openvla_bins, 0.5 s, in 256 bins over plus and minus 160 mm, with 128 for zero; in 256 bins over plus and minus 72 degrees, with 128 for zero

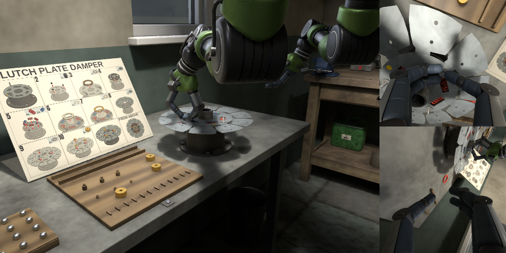R 296 -173 1092, -83 56 0, -40 -60 -69, 26, tips 0 -23 146, 12 21 147, -12 21 147. L -16 -23 883, 2 95 32, -87 -15 48, 4, tips 0 12 129, 12 -9 131, -12 -10 131. Base. Camera 347, -1 -95 -32

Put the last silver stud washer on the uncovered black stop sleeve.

128 128 128 128 128 128 52 128 128 128 128 128 128 128 128 128 128 128 129 128 128 128 16 128 134 130 128 126 128 128 124 129 128 128 128
